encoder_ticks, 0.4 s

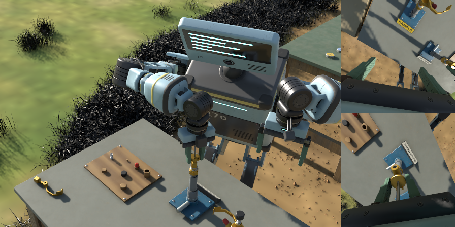R joints 147 13 -95 93 -64 90 30, 458 -3 1043, 1 0 -100, -75 66 0, 35. L joints 162 45 -99 95 -58 108 -128, 461 258 1165, 0 0 -100, 0 -100 0, 110. Torso joints 363. Base. Camera 1371 334 1914, -74 -35 -58, -43 90 2
3718,2200,965,3108,1314,3067,2391,35,3896,2565,919,3125,1384,3280,591,110,363,0,0,2048

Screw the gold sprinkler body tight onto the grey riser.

3683,2203,1002,3110,1284,3094,2136,0,3896,2565,919,3125,1384,3280,592,110,363,0,0,2048
